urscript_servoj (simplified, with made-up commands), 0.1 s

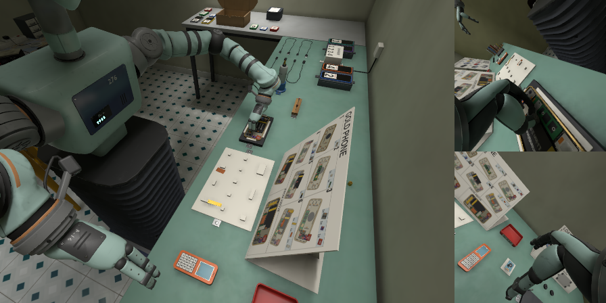R joints 144 108 -123 130 -119 73 -149, 437 -325 267, 0 0 -100, 100 0 0, 81, tips 13 -10 103, 18 89 104, 3 90 105. L joints 48 74 -52 89 140 -78 -60, 458 312 16, 0 0 -100, 7 100 0, 0, tips 15 -33 90, 16 -42 91, 6 -37 57. Torso joints 217. Base. Camera 627 -355 629, -27 62 -74, 93 38 -2
right: servoj([2.5119, 1.8855, -2.1553, 2.2767, -2.0730, 1.2770, -2.5978])
right: rq_move(0)
right: set_thumb([0.013, -0.010, 0.103])
right: set_index([0.018, 0.089, 0.104])
right: set_middle([0.003, 0.090, 0.105])
left: servoj([0.8437, 1.2885, -0.9162, 1.5588, 2.4492, -1.3547, -1.0545])
left: rq_move(255)
left: set_thumb([0.015, -0.033, 0.090])
left: set_index([0.016, -0.042, 0.091])
left: set_middle([0.006, -0.037, 0.057])
set_torso([0.217])
set_base([0.000, 0.000, 0.0000])

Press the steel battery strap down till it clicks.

right: servoj([2.5123, 1.8836, -2.1549, 2.2760, -2.0724, 1.2773, -2.5971])
left: servoj([0.8408, 1.2851, -0.9168, 1.5554, 2.4482, -1.3542, -1.0589])
left: set_thumb([0.015, -0.035, 0.089])
left: set_index([0.017, -0.040, 0.090])
left: set_middle([0.006, -0.037, 0.058])
set_base([0.000, 0.000, 0.0002])
